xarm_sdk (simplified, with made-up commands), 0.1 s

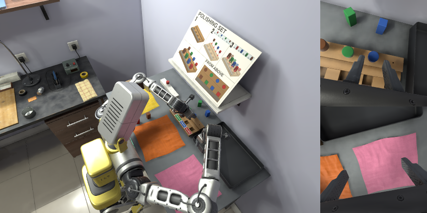R 408 -225 968, 0 0 -100, 0 -100 0, 110. L 546 64 868, 59 0 -80, 0 -100 1, 38. Base. Camera 11 -500 1881, 30 55 -78, 88 -48 -1
right.set_servo_cartesian([408.0, -224.7, 968.1, -179.9, 0.0, -0.1])
right.set_gripper_position(850)
left.set_servo_cartesian([546.3, 64.3, 868.5, 179.6, -36.5, 0.5])
left.set_gripper_position(291)
base.move(0.0, 0.0, 0.0)

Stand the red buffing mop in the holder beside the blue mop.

right.set_servo_cartesian([408.2, -224.7, 967.8, -180.0, 0.0, -0.1])
left.set_servo_cartesian([544.8, 65.0, 870.1, 179.7, -36.3, 0.5])
base.move(-0.3, 0.0, 0.0)
